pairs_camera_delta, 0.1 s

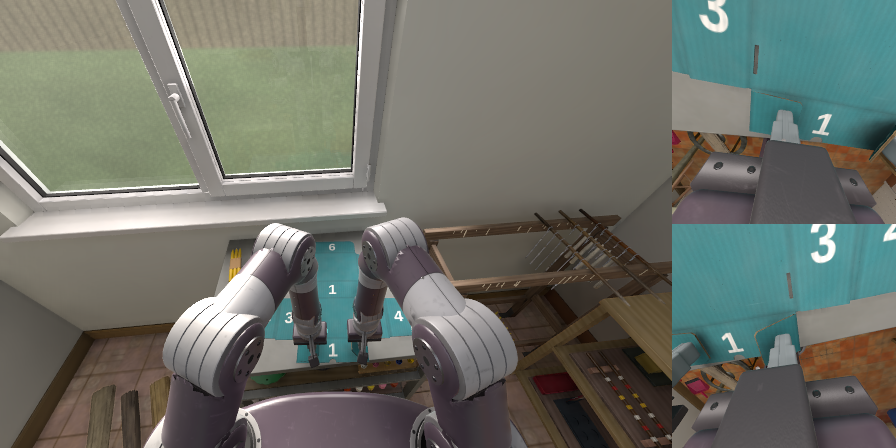R 80 373 784, 0 73 69, 100 -2 3, 0. L -74 386 795, 0 72 69, 100 -1 2, 0. Base. Camera 853, 0 -72 -69

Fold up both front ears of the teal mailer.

R: position x=+36 y=-7 z=-23 rotation rx=-0.1 ry=-6.1 rz=-5.8 grip=+1 | L: position x=-1 y=-27 z=-12 rotation rx=-0.1 ry=+3.6 rz=+3.4 | base forward=+0 left=+0 turn_left=+0.0
